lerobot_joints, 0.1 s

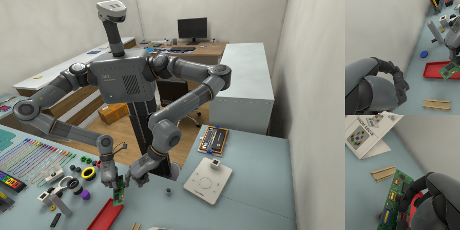R joints 71 49 -118 120 8 -63 118, 447 -54 125, 1 -1 -100, 99 13 1, 4, tips 17 32 108, 25 60 109, 6 45 63, -14 43 56. L joints 55 75 -59 115 96 -45 -22, 564 149 314, 8 -4 -100, -39 92 -7, 0, tips 35 -77 94, 30 -110 121, 6 -40 64, -13 -37 59. Torso joints 791. Base. Camera 943 340 877, -81 -11 -58, -4 99 -12
{"right_j1.pos": 71.2, "right_j2.pos": 48.9, "right_j3.pos": -117.7, "right_j4.pos": 120.1, "right_j5.pos": 8.1, "right_j6.pos": -62.6, "right_j7.pos": 118.3, "right_grip.pos": 4, "right_thumb_x.pos": 17.1, "right_thumb_y.pos": 32.2, "right_thumb_z.pos": 107.7, "right_index_x.pos": 25.1, "right_index_y.pos": 60.0, "right_index_z.pos": 109.4, "right_middle_x.pos": 5.6, "right_middle_y.pos": 45.3, "right_middle_z.pos": 63.4, "right_ring_x.pos": -13.6, "right_ring_y.pos": 43.1, "right_ring_z.pos": 56.5, "left_j1.pos": 55.3, "left_j2.pos": 74.9, "left_j3.pos": -58.7, "left_j4.pos": 114.6, "left_j5.pos": 96.3, "left_j6.pos": -44.7, "left_j7.pos": -22.3, "left_grip.pos": 0, "left_thumb_x.pos": 35.1, "left_thumb_y.pos": -77.3, "left_thumb_z.pos": 94.3, "left_index_x.pos": 29.5, "left_index_y.pos": -109.9, "left_index_z.pos": 120.7, "left_middle_x.pos": 5.6, "left_middle_y.pos": -40.0, "left_middle_z.pos": 64.5, "left_ring_x.pos": -13.0, "left_ring_y.pos": -37.4, "left_ring_z.pos": 59.3, "t1.pos": 791.3, "forward.pos": 0.0, "left.pos": 0.0, "turn_left.pos": 0.0}

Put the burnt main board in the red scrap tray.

{"right_j1.pos": 70.3, "right_j2.pos": 48.7, "right_j3.pos": -114.6, "right_j4.pos": 116.9, "right_j5.pos": 13.4, "right_j6.pos": -65.1, "right_j7.pos": 120.7, "right_grip.pos": 0, "right_thumb_x.pos": 20.0, "right_thumb_y.pos": 44.2, "right_thumb_z.pos": 101.7, "right_index_x.pos": 24.1, "right_index_y.pos": 48.1, "right_index_z.pos": 102.4, "right_middle_x.pos": 5.6, "right_middle_y.pos": 45.3, "right_middle_z.pos": 63.3, "right_ring_x.pos": -13.5, "right_ring_y.pos": 42.7, "right_ring_z.pos": 57.1, "left_j1.pos": 55.3, "left_j2.pos": 74.8, "left_j3.pos": -58.7, "left_j4.pos": 114.6, "left_j5.pos": 96.3, "left_j6.pos": -44.7, "left_j7.pos": -22.3, "left_grip.pos": 0, "left_thumb_x.pos": 35.2, "left_thumb_y.pos": -77.1, "left_thumb_z.pos": 94.1, "left_index_x.pos": 29.5, "left_index_y.pos": -110.1, "left_index_z.pos": 120.6, "left_middle_x.pos": 5.6, "left_middle_y.pos": -40.0, "left_middle_z.pos": 64.4, "left_ring_x.pos": -12.8, "left_ring_y.pos": -37.4, "left_ring_z.pos": 59.6, "t1.pos": 791.2, "forward.pos": 0.1, "left.pos": 0.0, "turn_left.pos": 0.0}
